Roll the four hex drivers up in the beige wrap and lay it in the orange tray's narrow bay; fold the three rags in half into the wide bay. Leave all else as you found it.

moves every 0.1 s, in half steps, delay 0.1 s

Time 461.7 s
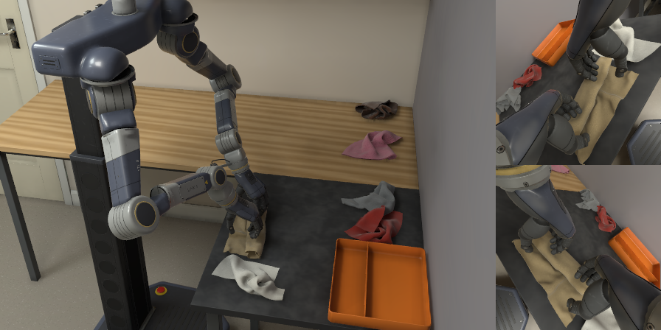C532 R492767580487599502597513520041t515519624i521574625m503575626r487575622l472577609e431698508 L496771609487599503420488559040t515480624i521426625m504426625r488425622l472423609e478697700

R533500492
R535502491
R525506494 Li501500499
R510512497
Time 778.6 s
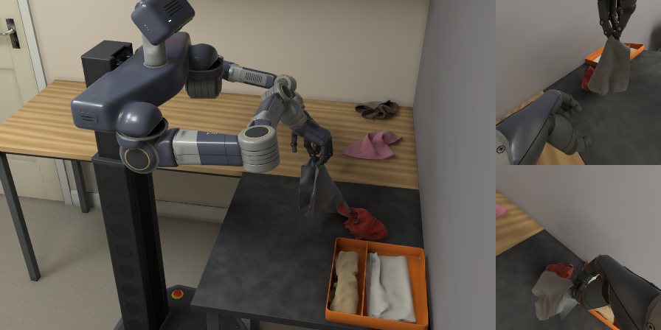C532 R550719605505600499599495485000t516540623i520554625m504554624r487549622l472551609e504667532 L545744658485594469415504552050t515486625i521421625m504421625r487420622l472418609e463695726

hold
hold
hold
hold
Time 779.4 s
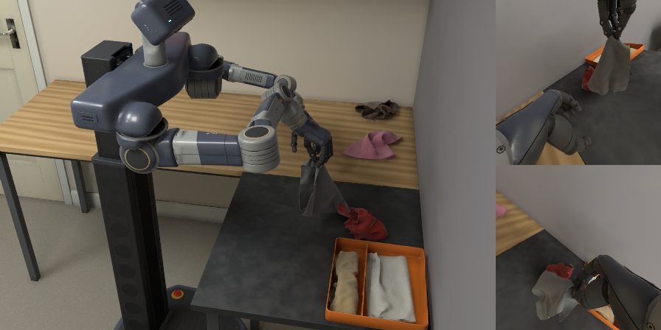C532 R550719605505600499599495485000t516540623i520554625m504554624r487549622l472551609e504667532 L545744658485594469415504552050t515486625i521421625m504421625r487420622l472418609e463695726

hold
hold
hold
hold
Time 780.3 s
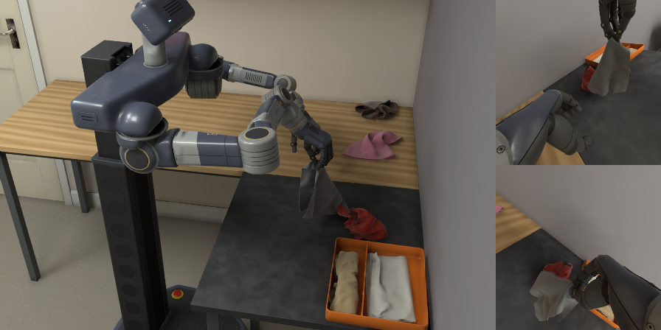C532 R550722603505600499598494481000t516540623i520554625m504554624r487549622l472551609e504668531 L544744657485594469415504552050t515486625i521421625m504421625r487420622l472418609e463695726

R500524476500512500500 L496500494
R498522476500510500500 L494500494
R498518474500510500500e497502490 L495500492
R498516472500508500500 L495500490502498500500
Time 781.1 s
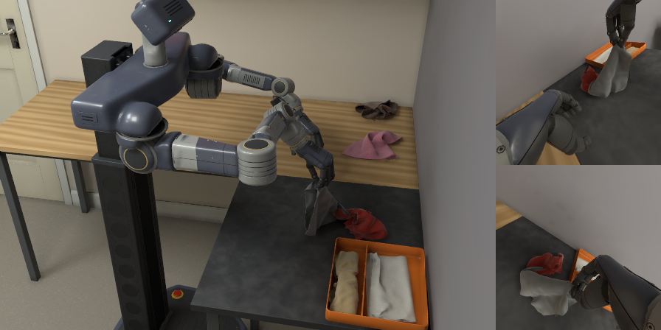C532 R551731591505600499594495467000t516540623i520554625m504554624r487549622l472551609e503672525 L544745654487595471414504550050t515486625i521421625m504421625r487420622l472418609e463694726

R498510468 L493502487504498498500
R499508466504502500500 L493502485504498498500
R499508466504502498500e484500469 L493502483504498498500
R499508466504502498500 L493502483504498496500
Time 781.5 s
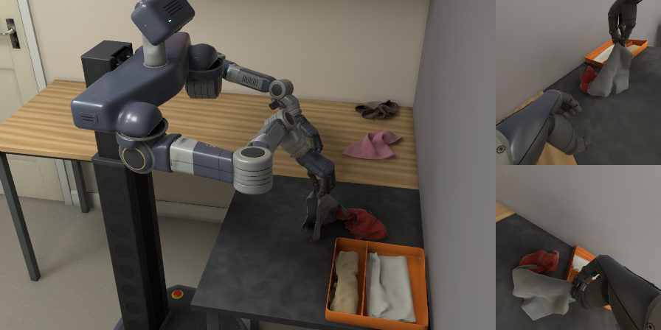C532 R551733585505600501593495465000t516540623i520554625m504554624r487549622l472551609e500674519 L543746652489596473413503549050t515486625i521421625m504421625r487420622l472418609e464693726

R494508467502502498500 L493504481504498496500e512494501
R492510467502502498500 L493504481e514492501
R488514469502500498500 L493504481504498498500
R486516469502498500500 L493504481504498496500
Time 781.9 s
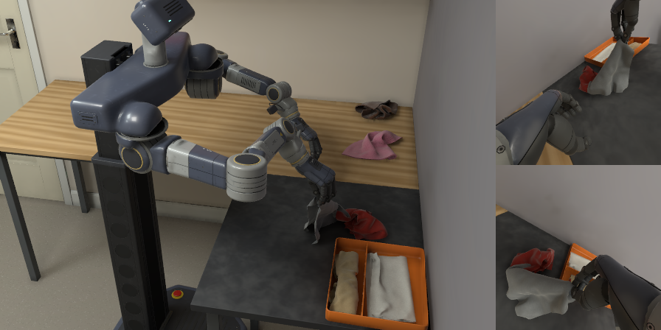C532 R551736578507600503593495463000t515540623i520554625m504554624r487549622l472551609e496674512 L542747648491597476412504548050t515486625i521421625m504421625r487420622l472418609e466692726

R484518467502496500500 L494506477504498496500
R482518467504494498500 L496506476504498498500
R482520469502494498500 L496508476506498498500
R482520469502494500500 L496508474506496496500
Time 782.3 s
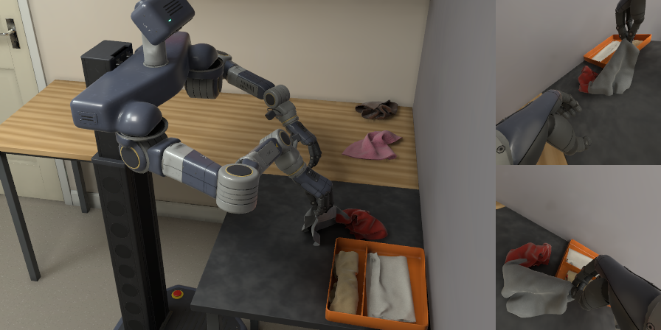C532 R548739572507600504594495465000t516540623i520554625m504554624r487549622l472551609e491677504 L541748644493597478412504547050t515486625i521421625m504421625r487420622l472418609e470693726

R480520470502492500500e468504468 L498508472504496496500e529518492
R480522470502492498500 L498508472506498496500
R480522474502492498500 L496508472506498496500
R480524476502490500500 L496508470506496496500
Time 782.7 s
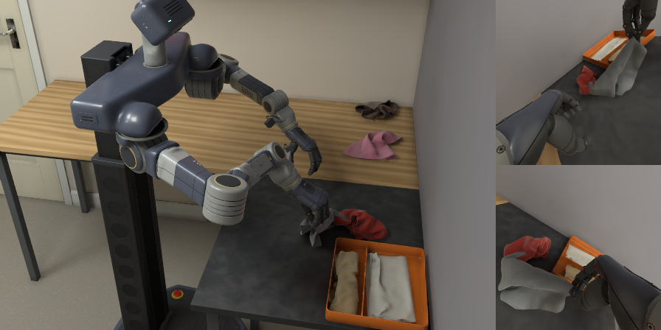C532 R544745564508599507596495471000t516540623i520554625m504554624r487549622l472551609e484679497 L541751638495598483411503545050t515486625i521421625m504421625r487420622l472418609e476697724

R478524476502488500500l500499500 L496508470506496496500
R476524478502488500500e466502473 L494510467506498496500
R473526480502488500500 L495510465508498497500
R477524482502488498500 L496510468506496496500
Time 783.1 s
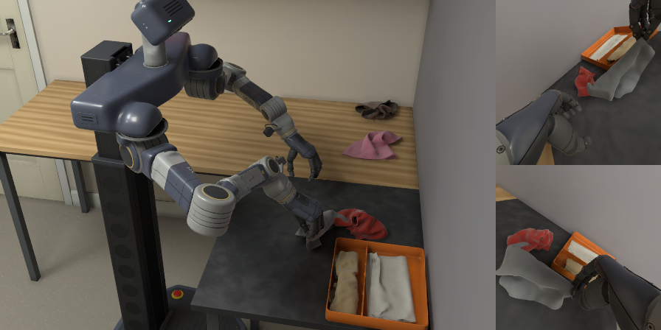C532 R540750559507599509598495479000t516540623i520554625m504554624r487549622l472551609e477681491 L541753631498599487410504543050t515486625i521421625m504421625r487420622l472418609e483704720

R485516491500492500500 L498506480504498496500
R492504497500496500500
L498500500500500500500
hold
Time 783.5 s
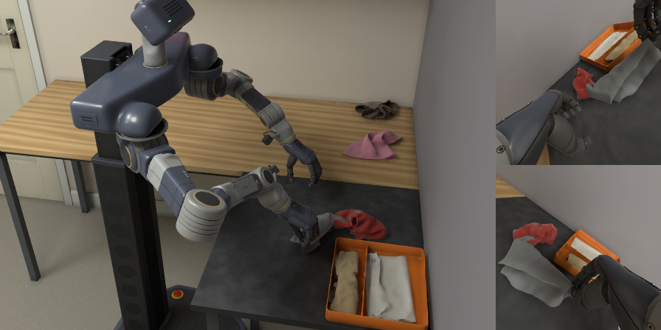C532 R537754557507599510599495485000t516540623i520554625m504554624r487549622l472550609e472682488 L541754627500600491409504542050t515486625i521421625m504421625r487420622l472418609e488708716

L498498500
hold
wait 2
R498502498 L497502490502510498500t500496500i500501500m500501500r500503500l500503500
R496506496 L498504478502520498500t500490499i500505500m500502500
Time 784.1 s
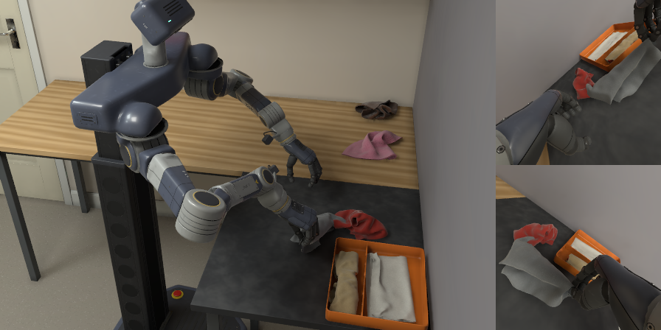C532 R537754557507599510599495485000t516540623i520554625m504554624r487549622l472550609e472682488 L541754627500600491409504541050t515486625i521421625m504421625r487420622l472418609e488709716

R496508496502500500500 L498506474502524498500t500496499i500502500m500501500r500502500l500502500
R496506496 L498504472502524498500t500501500m500501500
R496506496 L498506474502522498500m500501500
R496506496502500498500 L498506474502522498500
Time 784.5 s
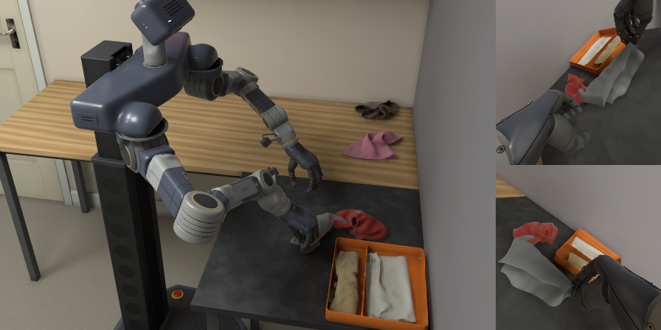C532 R536755556506599511599495485000t516540623i520554625m504554624r487549622l472550609e471683488 L541756622500600493417504556042t515480624i521424625m504422625r487423622l472421609e493706715

R496506496 L496506472500524500500e533480490
R494506498 L498506472500524498500e535478489
R494506498502500500500 L498508474502524498500e535480487
R496506496 L498508472502526498500
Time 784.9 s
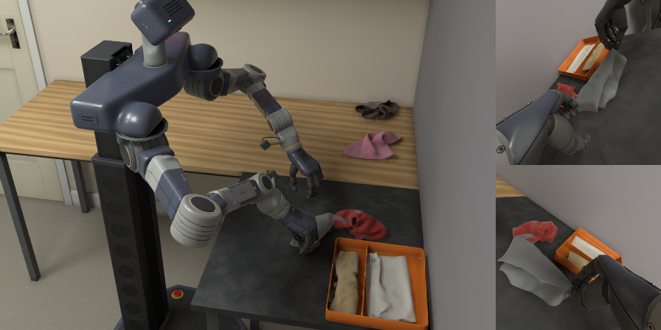C532 R536757556507599512599495485000t516540623i520554625m504554624r487549622l472550609e470684487 L541757616500600494429504570044t515482625i521423625m504423625r487423622l472421609e500702713

R496506496 L498506472500526498500
R496508496 L498508472500524498500
R496508498502500500500 L496508470502524498500
R496508498 L496508470502526498500
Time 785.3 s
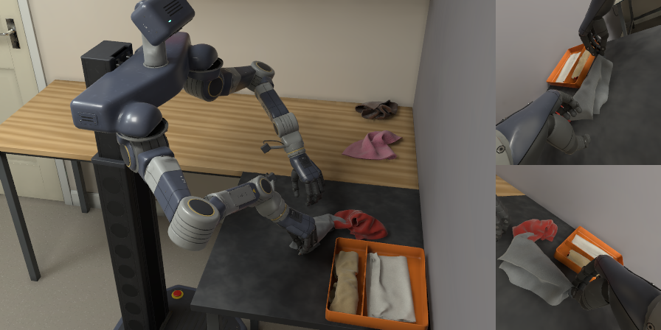C532 R535759555507599513599495485000t516540623i520554625m504554624r487549622l472550609e468686486 L541759610500600496444504583044t515483625i521423625m504423625r487423622l472421609e508699709

R496508496502500498500 L498510470500526498500
R496506496 L498510470500526500500
R496506496502500500500e496498498 L498510470500526500500
R494508498e500498500 L498512470500526498500
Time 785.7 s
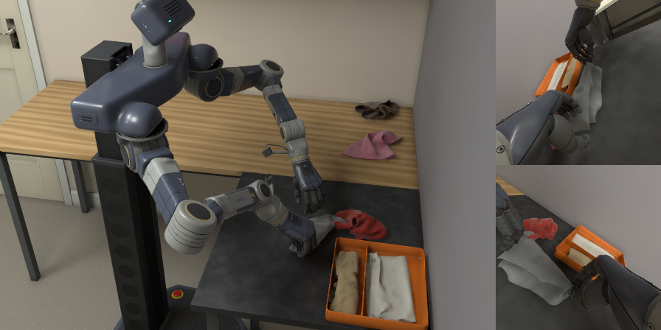C532 R535760554508599514599495485000t516540623i520554625m504554624r487549622l472550609e467688486 L541761603500600496459503591044t515483625i521423625m504423625r487423622l472421609e515695704

R496508498 L496514470500526498500
R496508498502500498500 L496512470500528498500
R496508496 L496512468500528498500
R496508496502500500500 L496514468502528500500
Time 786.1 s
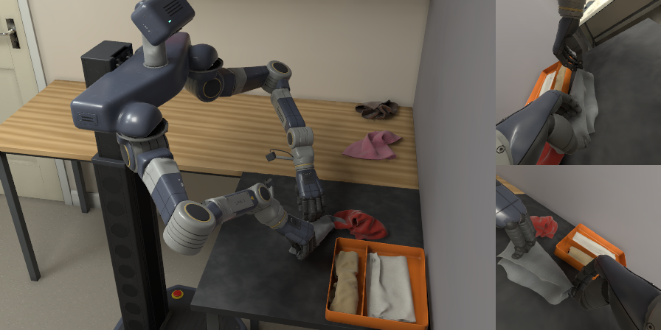C532 R535763553508599515599495485000t516540623i520554625m504554624r487549622l472550609e465688485 L541765596500600497481503598044t515483625i521423625m504423625r487423622l472421609e521694697

R496508496 L496514468502528500500e523510460
R496508498 L498512470500526498500
L499508482500516498500
R498500500 L498502496
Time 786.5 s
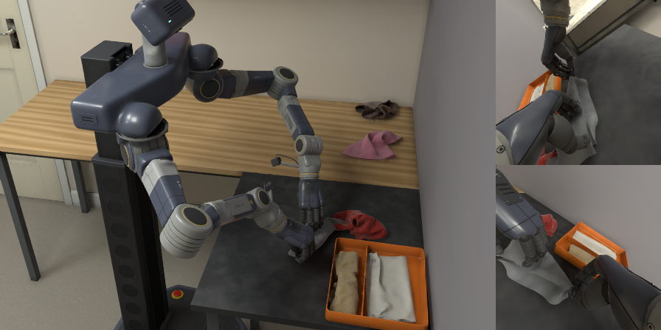C532 R534765552507598516599495485000t516540623i520554625m504554624r487549622l472550609e464690485 L540768589500600498502502600044t515483625i521423625m504423625r487423622l472421609e526696688

hold
hold
hold
hold
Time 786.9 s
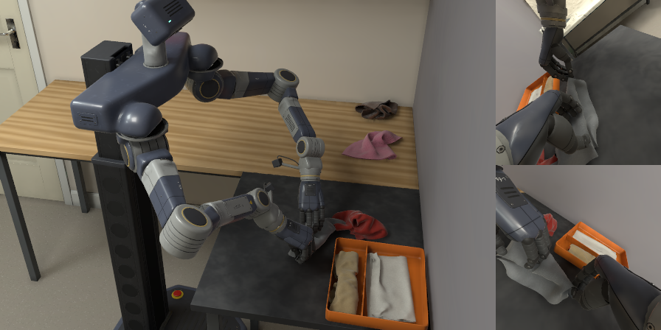C532 R534765552507598516599495485000t516540623i520554625m504554624r487549622l472550609e464690485 L540768588500600499504501600044t515483625i521423625m504423625r487423622l472421609e527697687

R498500502
L500500502
R498498504
hold
hold
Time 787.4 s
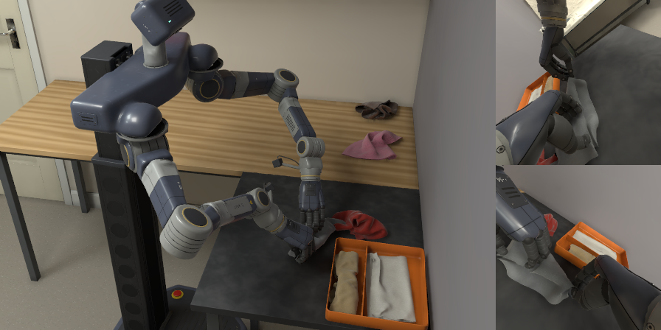C532 R534765553507598516599495485000t516540623i520554625m504554624r487549622l472550609e464690485 L541769588500600499504501600044t515483625i521423625m504423625r487423622l472421609e526697688

hold
L492504497498506494500
L488510493495512486500
L486512493495514484500
L486512493495516484500
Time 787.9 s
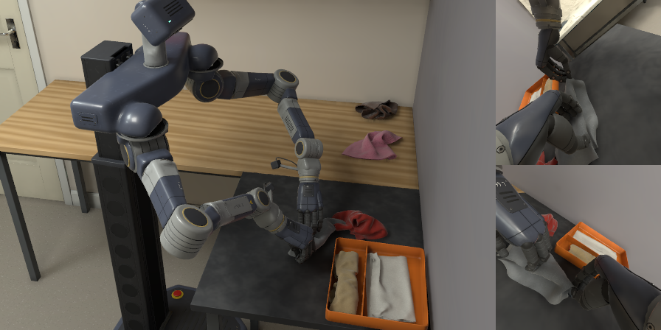C532 R534765553507598516599495485000t516540623i520554625m504554624r487549622l472550609e464690485 L540770587505600497509503600044t515483625i521423625m504423625r487423622l472421609e526698688

L487512491495516484500
L486512493497514484500e502502494
L490506495499508490500
Rm500496499
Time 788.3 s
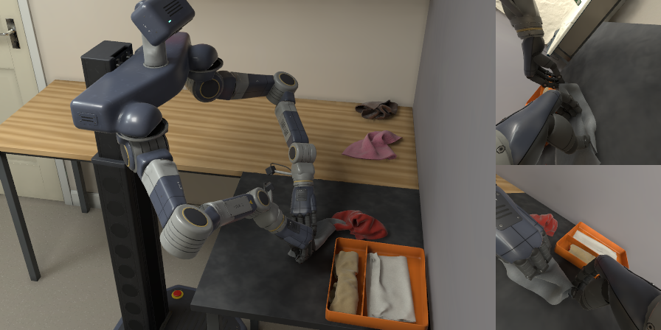C532 R534765553507598516599495485000t516540623i520554625m504554624r487549622l472550609e464690485 L538773586517598493521504598044t515483625i521423625m504423625r487423622l472421609e526700687

hold
L498500502
Rt501516494m500496498
hold
Ri500488496r500499500
Rm500495498 L498502500
Rt502517493 L498506500
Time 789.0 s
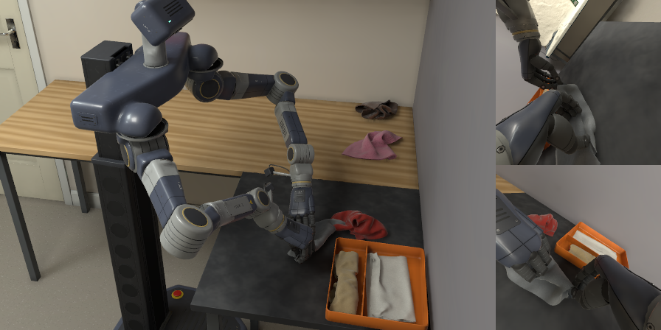C532 R534765553507598516599495485000t516540623i521554625m504553625r487549622l472550609e464690485 L538773585518598492522504598044t515483625i521423625m504423625r487423622l472421609e526700687

Rl500499500 L498510500
Ri498488495r500499500 L498512502
L498512502
L500512500
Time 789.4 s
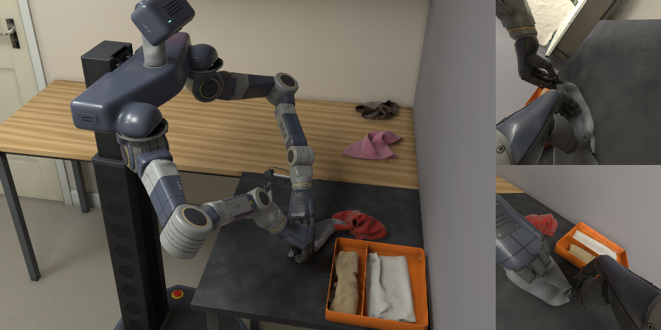C532 R534765553507598516599495485000t516540623i522554626m503552624r487548622l472550609e464690485 L537775585518598492522504598044t515483625i521423625m504423625r487423622l472421609e526701687

L500510500
R500500500
L500508502
hold
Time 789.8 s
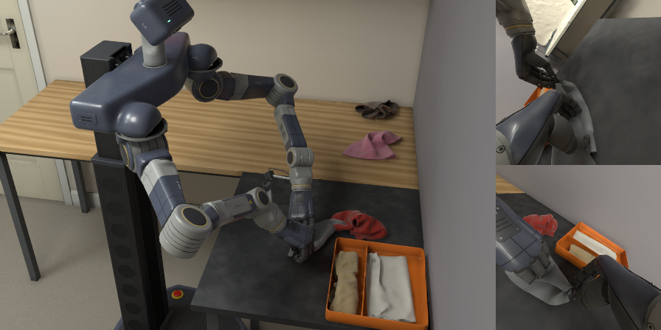C532 R534765553508598516599495485000t515540623i521554626m503552624r487547622l472549609e464690485 L537776585518598493521503598045t515483624i521423625m504423625r487423622l472421609e526702686

hold
hold
Lt500501500
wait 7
L498508502496500494500
L496508504495498486500
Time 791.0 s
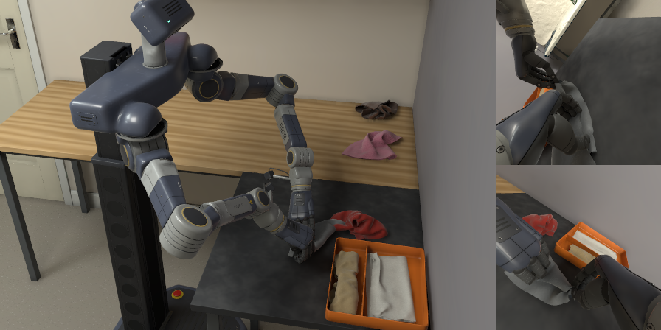C532 R534765553508598516599495485000t515540623i521554626m503552624r487547622l472549609e464690485 L537776585518598493521503598045t515483624i521423625m504423625r487423622l472421609e526701686

L492508503495498486500t501500501e489510513
L490506503495498488500e487514511
L490506503495496490500e483520513
L488506503496494494500
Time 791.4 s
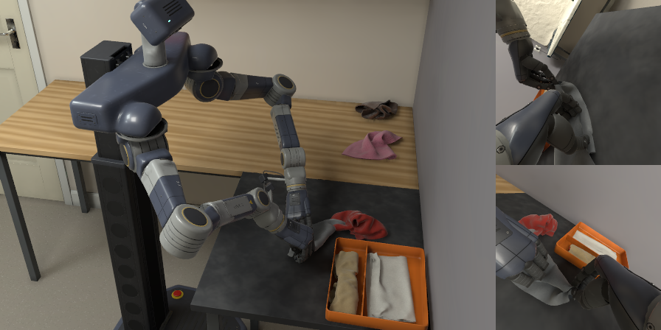C532 R534765553508598516599495485000t515540623i521554626m503552624r487547622l472549609e464690485 L537776585529595490520504598044t513483624i521423625m504423625r487423622l472421609e524703689

L486506503498492498500t504501500
L484504501500492500500t505501500
L484506501500490502500t506501500
L482504501500486502500i500501500
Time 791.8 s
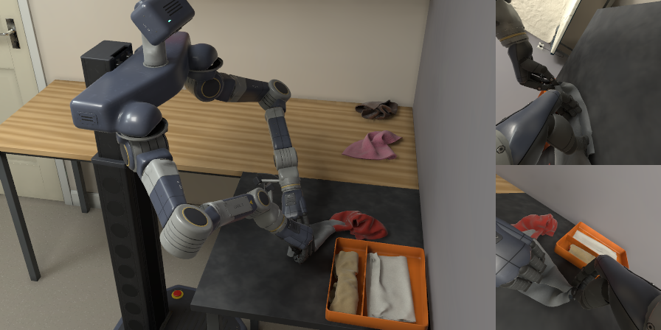C532 R534765553507598516599495485000t515540623i521554626m503552624r487547622l472549609e464690485 L535776585532594490516505599045t512483624i521423625m504423625r487423622l472421609e519709691

L480506502500486500500t506500500
L480504500498486500500t506500501
L482504501500486502500t507500501
L482506499500486502500
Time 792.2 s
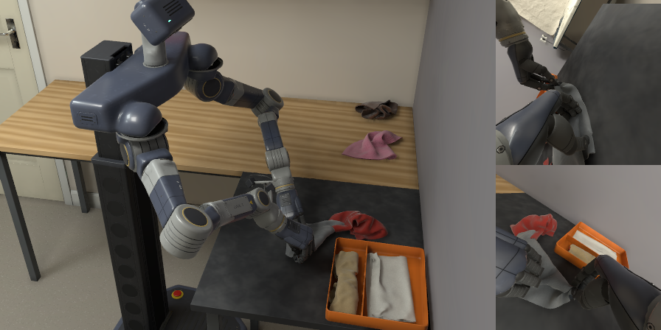C532 R534765553507598516599495485000t515540623i521554626m503552624r487547622l472549609e464690485 L532776586533594493507505600045t513484624i521424625m504423625r487423622l472421609e513718691

L482506499500488502500i500499500
L482506499500488504500
L484506499498486506500t508499500
L484506499498488506500
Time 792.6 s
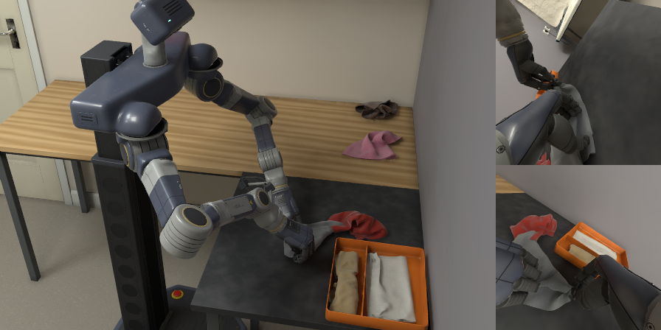C532 R534765553507598516599495485000t515540623i521554626m503552624r487547622l472549609e464690485 L528776585532595497497504600045t513484625i521424625m504423625r487423622l472421609e508724690

L488506499498492504500
Lt508500500
Lt508500500
hold
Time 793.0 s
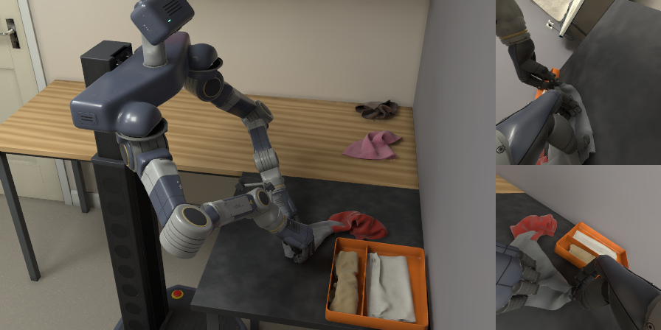C532 R534765553507598516599495485000t515540623i521554626m503552624r487547622l472549609e464690485 L526776585530595498491505599044t515483624i521423625m504423625r487423622l472421609e505728689

L496506502500500502500
L498506502500500506500
L498508502499500512500
L498508502499500514500
L498508502499500516500
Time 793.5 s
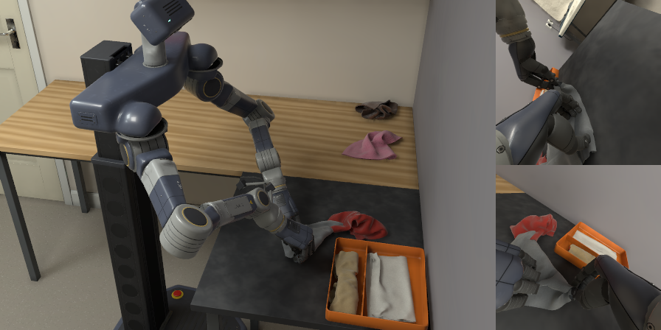C532 R534765553508598516599495485000t515540623i521554626m503552624r487547622l472549609e464690485 L526776585527596499491504599044t516483624i521423625m504423625r487423622l472421609e507726689

L500508502499500516500
L498508502499500514500t506501501
L498508500
hold
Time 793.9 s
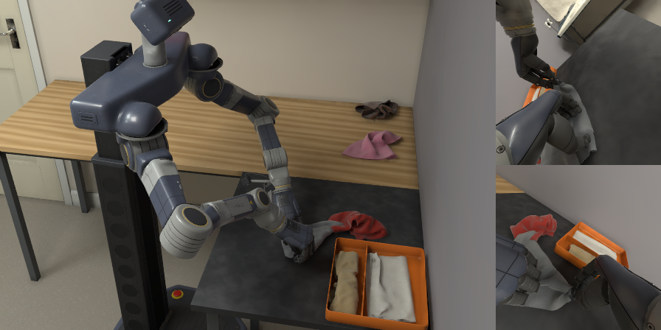C532 R534765553507598516599495485000t515540623i521554626m503552624r487547622l472549609e464690485 L526776585516599499491503600044t516482624i521423625m504423625r487423622l472421609e510723689

Lt505501501
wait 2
L496510502498500502500t502496500i500504500m500504500r500504500l500504500
Lt500488500i500512500m500512500r500512500l500512500
Lt500497499i500503500m500502500r500505500l500505500
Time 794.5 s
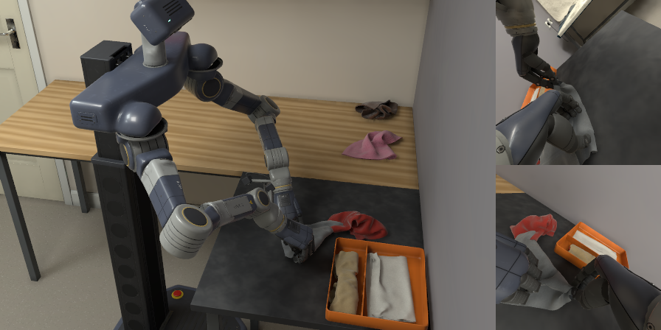C532 R534765553507598516599495485000t515540623i521554626m503552624r487547622l472549609e464690485 L526776585515599499491503600044t516483625i521424625m504424625r487424622l472422609e511723689

Lt501488498i500503499m500501499r500505500l500504500
Lt502481495i500507498m500503498r500504500l500504500
Lt503476495i500511498m500507499
L500506502t502484496
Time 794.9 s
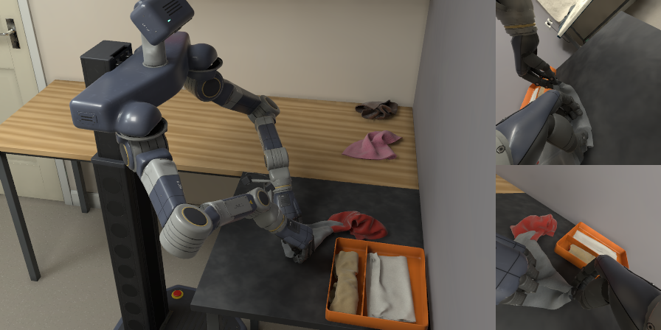C532 R534765553507598516599495485000t515540623i521554626m503552624r487547622l472549609e464690485 L526776585515599498491503600025t514471623i521432624m504430624r487432622l472430609e510723689

Lt501492498i500505499m500504500r500502500l500502500
Lt500496499i500504500m500504500r500504500l500503500
Ll500504500
Lt500499500r500504500
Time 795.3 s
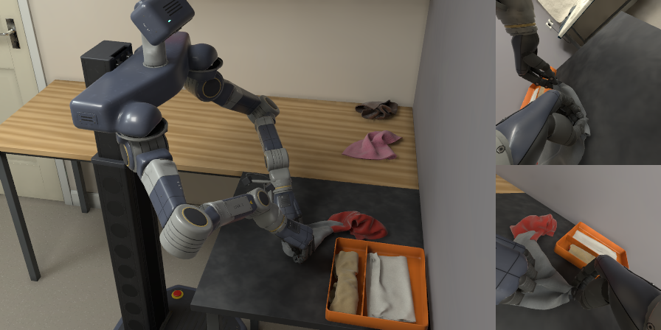C532 R534765553508598516599495485000t515540623i521554626m503552624r487547622l472549609e464690485 L526776585515599497491504600003t516456620i521440623m504437624r487436622l472434609e510723689

Lt500502502i500501500r500503500l501503500
Lt500505502r500503500l500503500
Lt500506503i500499501m500499501l500502500
Lt500506502r500502500l500502500
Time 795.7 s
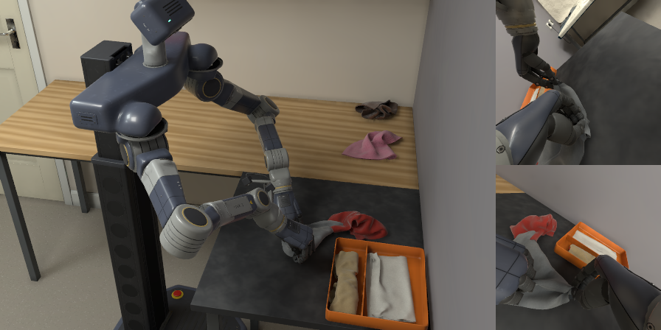C532 R534765553507598516599495485000t515540623i521554626m503552624r487547622l472549609e464690485 L526776585515599497491504599003t516458621i521441624m504439624r487440622l472439609e510723689

Lt500505502i500498501
Lm500501500
Lt500503501
Lt500504501r500501499
hold
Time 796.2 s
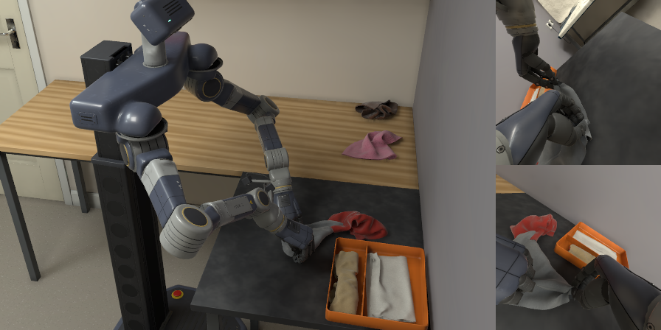C532 R534765553507598516599495485000t515540623i521554626m503552624r487547622l472549609e464690485 L526776585515599497491504599008t515463623i520440624m504439625r487443621l472441609e510723689

hold
Lm500499500
hold
Lt500499500i500501500m500501500
Lt501492498i500504499m500503499
Lt502485495i500507498m500505499
Li500507498m500504499r500501500l500501500
Lt501490496m500503499r500502500l500502500
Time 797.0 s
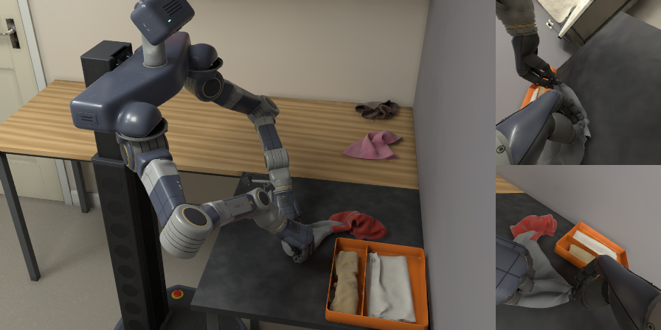C532 R534765553507598516599495485000t515540623i521554626m503552624r487547622l472549609e464690485 L526776585515599497491504599000t516456621i521443624m504442624r487443621l472441609e510723689

Li500507498m500503499
Ll500502500
Lr500501500
Lr500501500
